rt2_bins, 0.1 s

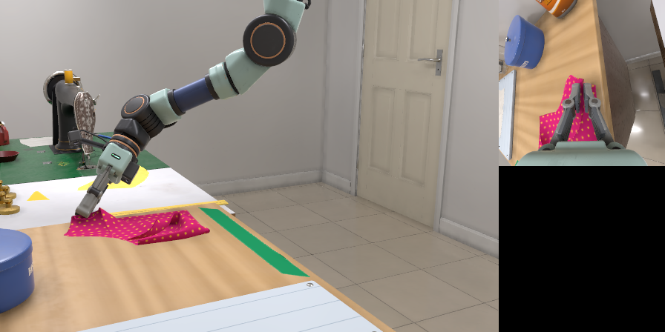R 295 -347 29, 75 -3 -66, -52 -63 -57, 6. Base. Camera 1035 395 357, -86 -46 -24, -47 88 0

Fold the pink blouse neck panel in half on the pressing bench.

0 128 128 128 128 128 128 215 128 128 128
